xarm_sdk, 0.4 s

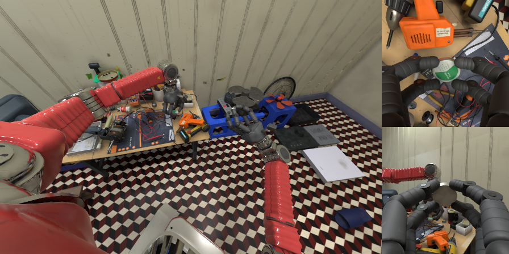R 653 100 600, 14 89 42, 98 -18 5, 12, tips 19 -15 145, 18 14 145, -18 16 146, -18 -18 146. L 632 396 453, -4 -8 -100, -100 -2 4, 19, tips 19 19 130, 18 -16 130, -18 -15 130, -18 17 131. Camera 250 42 955, 53 35 -77, 55 -84 0
right.set_servo_cartesian([652.9, 100.4, 600.1, 6.4, -64.7, -106.0])
right.set_gripper_position(83)
right.move_thumb(18.9, -14.8, 145.4)
right.move_index(18.4, 13.5, 144.8)
right.move_middle(-18.4, 16.1, 145.5)
right.move_ring(-18.4, -17.6, 145.8)
left.set_servo_cartesian([631.5, 395.9, 452.7, 177.6, -4.6, -88.6])
left.set_gripper_position(126)
left.move_thumb(18.8, 18.7, 130.3)
left.move_index(18.4, -16.0, 130.2)
left.move_middle(-18.4, -14.6, 130.4)
left.move_ring(-18.4, 17.1, 130.6)

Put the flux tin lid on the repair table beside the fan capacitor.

right.set_servo_cartesian([653.0, 100.4, 600.1, 6.4, -64.7, -106.0])
right.set_gripper_position(0)
right.move_thumb(18.0, -9.5, 143.2)
right.move_index(19.4, 5.5, 141.9)
right.move_middle(-17.4, 5.1, 141.6)
right.move_ring(-17.4, -3.6, 140.7)
left.set_servo_cartesian([630.5, 406.2, 405.4, 180.0, -0.1, -90.7])
left.set_gripper_position(24)
left.move_thumb(18.8, 16.1, 128.6)
left.move_index(18.4, -11.0, 128.2)
left.move_middle(-18.4, -10.6, 128.3)
left.move_ring(-18.4, 11.0, 128.4)
